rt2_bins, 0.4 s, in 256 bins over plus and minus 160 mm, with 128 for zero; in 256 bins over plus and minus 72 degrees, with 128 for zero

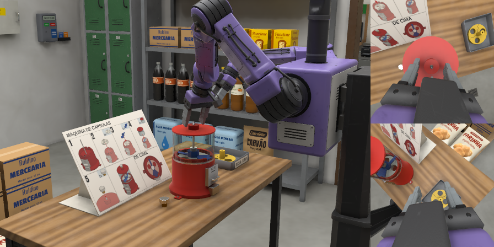R 553 -265 1046, 36 45 -82, 78 -63 0, 60. L 475 15 1026, 34 -18 -92, -46 -89 0, 62. Base. Camera -351 1366 1420, 52 -82 -25, -84 -54 0

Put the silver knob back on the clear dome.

0 128 128 128 128 128 128 93 128 166 150 131 134 146 88 128 128 128
